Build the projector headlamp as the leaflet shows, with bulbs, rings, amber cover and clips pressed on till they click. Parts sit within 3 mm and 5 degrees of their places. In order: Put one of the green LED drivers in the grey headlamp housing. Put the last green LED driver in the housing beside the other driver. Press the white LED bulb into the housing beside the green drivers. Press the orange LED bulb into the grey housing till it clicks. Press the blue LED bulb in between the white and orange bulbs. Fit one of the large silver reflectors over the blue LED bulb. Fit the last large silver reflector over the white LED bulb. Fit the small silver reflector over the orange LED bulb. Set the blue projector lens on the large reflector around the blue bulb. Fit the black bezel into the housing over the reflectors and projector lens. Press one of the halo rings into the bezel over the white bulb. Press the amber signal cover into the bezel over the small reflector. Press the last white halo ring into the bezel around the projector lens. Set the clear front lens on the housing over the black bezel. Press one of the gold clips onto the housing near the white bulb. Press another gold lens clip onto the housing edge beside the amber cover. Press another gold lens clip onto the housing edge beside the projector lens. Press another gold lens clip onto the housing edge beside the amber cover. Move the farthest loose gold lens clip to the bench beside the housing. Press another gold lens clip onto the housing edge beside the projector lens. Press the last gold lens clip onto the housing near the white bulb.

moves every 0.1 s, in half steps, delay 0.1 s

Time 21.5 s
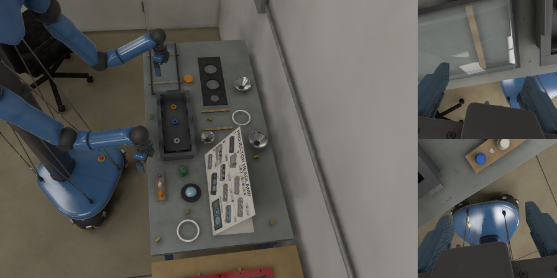C559 R446859432500600500474500404094e368817435 L454859574500600501474501403094e381824551

hold
B501501499
B504502497
L500500500 B509505495
B513507493
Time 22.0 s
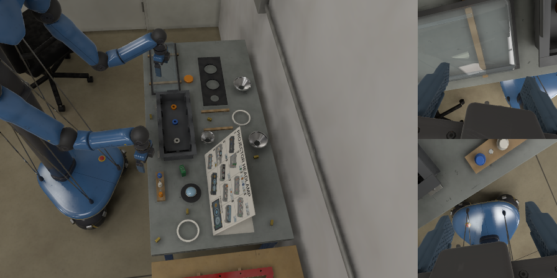C559 R446859432500600500473500404094e368817435 L456859574500600501473501404094e382824551

B517510490
B521512488
B525514486
B528515484
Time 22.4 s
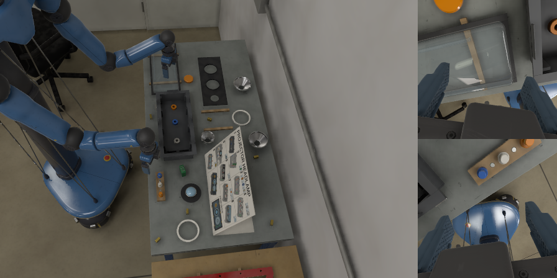C559 R455859430500600500470500405094e377817436 L470859571500600501470501405094e396824551

B530516483
B532517482
B533518480
B534519479
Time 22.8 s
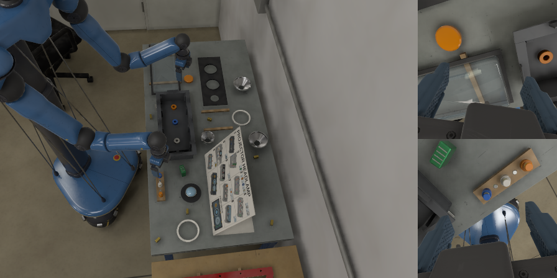C559 R465859426500600500465500406094e386817436 L487859567500600501465501406094e409824551

B535520479
B536520480
B535519480
B534518480
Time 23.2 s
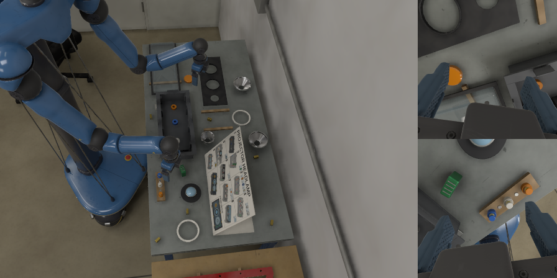C559 R479859420500600500458500409094e403817436 L511859559500600501459501409094e435824548

B532518481
B530517482
B528515484
B525513485
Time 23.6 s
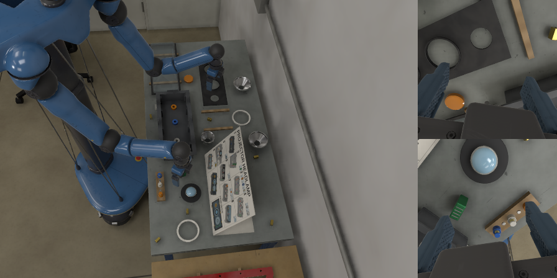C559 R489859415500600500454500411094e412817435 L527859552500600501454501411094e449824546

B522512487
B518510490
B514508492
B509506494
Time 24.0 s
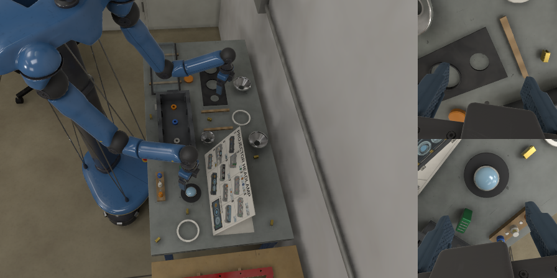C559 R497859411500600500450500413094e421817433 L541859546500600501451501413094e464824542

B505503497
R496496501
hold
hold
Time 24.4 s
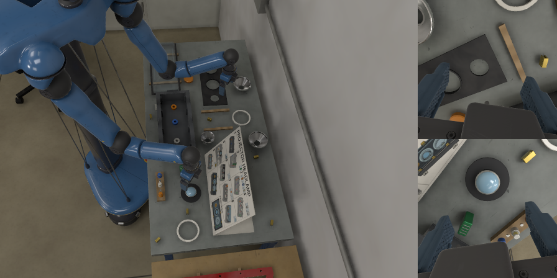C559 R497859410500600500450500413094e423817433 L542859545500600501450501413094e465824542

hold
hold
R498510513500508500500
R492520524500518500460
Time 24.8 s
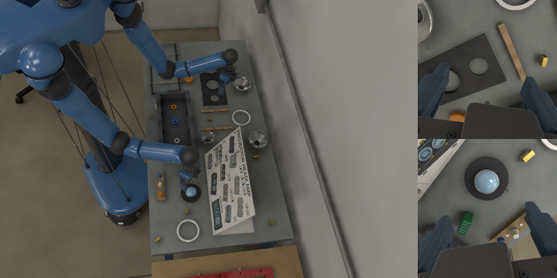C559 R497860411500600500448500415094e422817433 L542859545500600501450501413094e465824542

R486528535500526500460
R482534543500532500460
R484538547500534500500
R485538546500534500500
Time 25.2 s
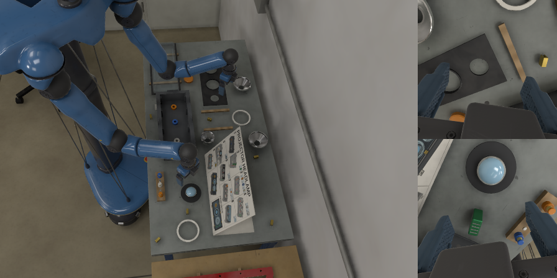C559 R494866419500600500432500426089e418820436 L542859545500600501450501413094e465824542

R485538546500534500460
R484538547500534500473
R482538546500534500500
R484536545501534499500
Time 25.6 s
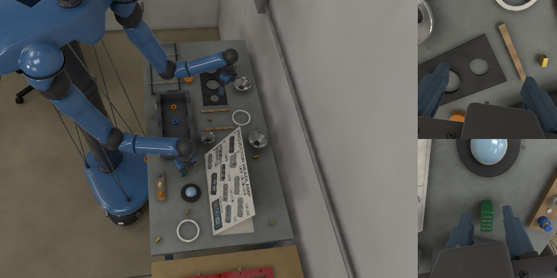C559 R491875429499600500416499446040e413823441 L542859545500600501450501413094e465824542

R487528536501528499500
R490520525500520500500
R495512515500510500500
hold
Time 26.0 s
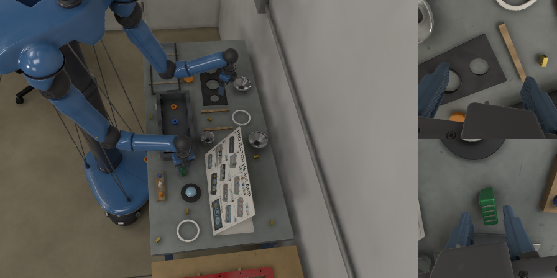C559 R488881436500600500407500464040e409825444 L542859545500600501450501413094e465824542

hold
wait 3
R499498499
hold
hold
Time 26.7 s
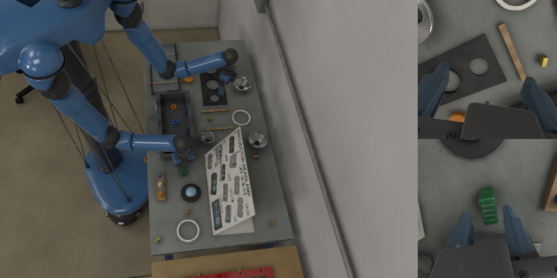C559 R488880436500600500407500463040e409825444 L542859545500600501450501413094e465824542

hold
R499514501500502500500
R496528501
R496532501500502500500
R499530501
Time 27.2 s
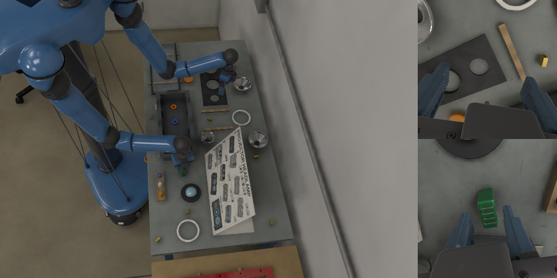C559 R488884436500600500407500464040e408825444 L542859545500600501450501413094e465824542

R500518500
R500506500
hold
R500498500500500500460
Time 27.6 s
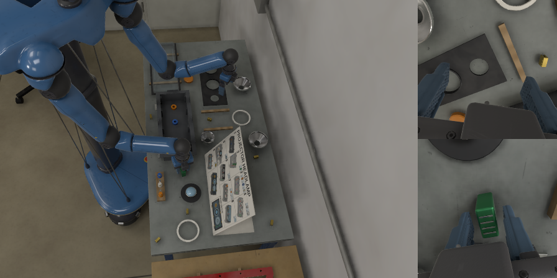C559 R488888436500600500406500465040e408825444 L542859545500600501450501413094e465824542

hold
hold
hold
hold
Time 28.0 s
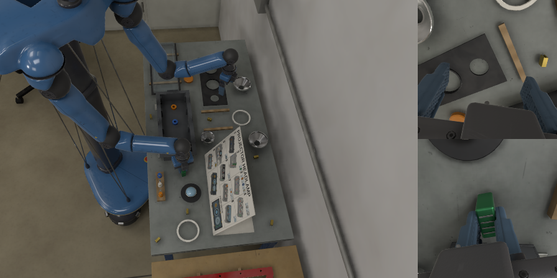C559 R488888436500600500406500465021e408825444 L542859545500600501450501413094e465824542

hold
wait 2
R500472500 L512494481496504496500
R500444500 L526488457493508490460
R499426501500498500500 L540482437491510484460
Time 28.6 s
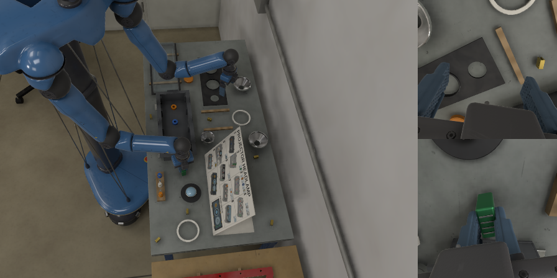C559 R488884436500600500406500465021e408825444 L544858542503600499448500414094e466824541

R496422504500494500500 L548478422488512481460
R494438508500486500500 L552478415485514481460
R492460515500478500500 L552478415485516481469
R489472521500470503500 L553476416485514481500
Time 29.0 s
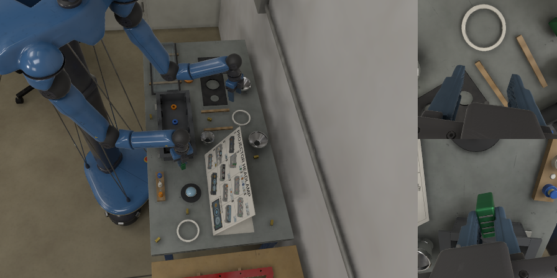C559 R487869437501600500409500458021e408825444 L554854525515598489440501420054e469822538

R486474523500466503500 L551476419484514482500
R486476523500464500500 L541480433487512485500
R485478525500462500500 L529486452491508490500
R485484525500462500500 L514490474495504494500
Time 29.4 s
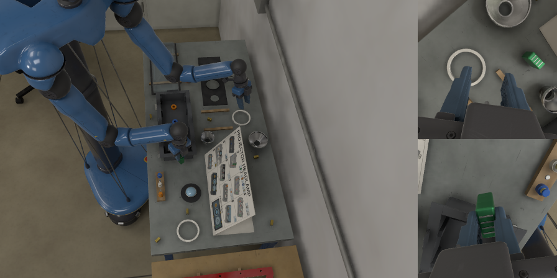C559 R484864443500600500424500436021e407825445 L564850509525594478433500426040e474819534

R486492526500464500500 L503496492
R486496526500464500500
R485498525500462500500 L500500503
R485500525500462500500
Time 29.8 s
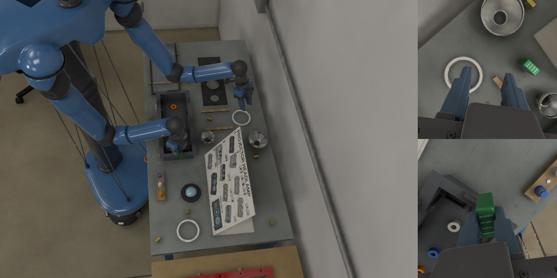C559 R480862449500600500448500415021e404826447 L566849507526593476432500427040e475819533

R486500523501464501500
R486500523501464501500
R488500525500464500500
R486502526500464500500
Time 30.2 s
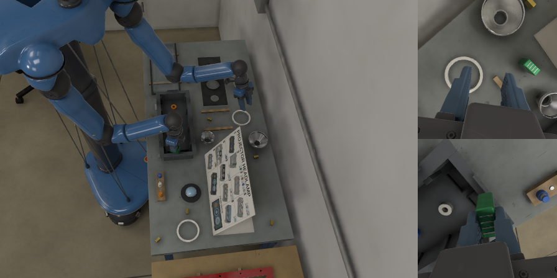C559 R478862453500600500471500404021e402827448 L566849507526593476432500427040e475819533

R485506525500462500500
R485518525500464500500
R486530523500466500500
R489548518500472500500
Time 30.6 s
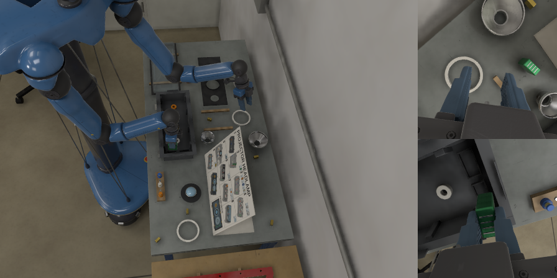C559 R474866460500600500501500400021e398828450 L566849507526593476432500427040e475819533

R492560512501478499500
R494564508501488499500
R498556504
R500532500500500500500
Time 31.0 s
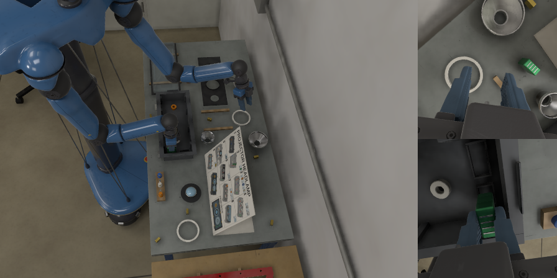C559 R473878462500600500512500401021e395829449 L566849507526593476432500427040e475819533

R500510500
hold
hold
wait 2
R497500500
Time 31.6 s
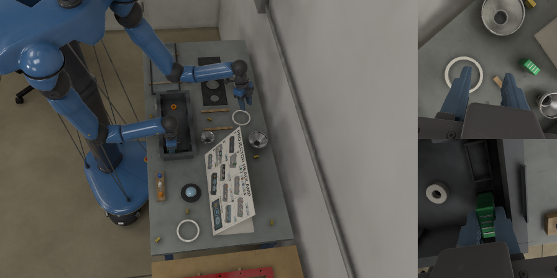C559 R473881462500600500512500401021e395829449 L566849507526593476432500427040e475819533

R497502500
R497506500
R497508500
R500508500
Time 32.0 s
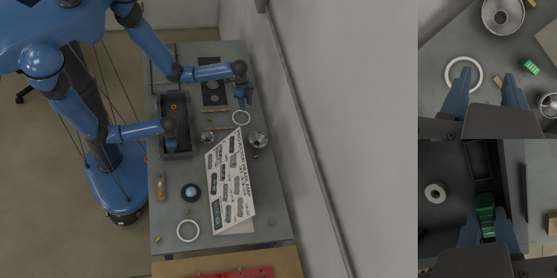C559 R473882462500600500512500401021e394829449 L566849507526593476432500427040e475819533

R500508500
R500510500
R500510500
R500510500
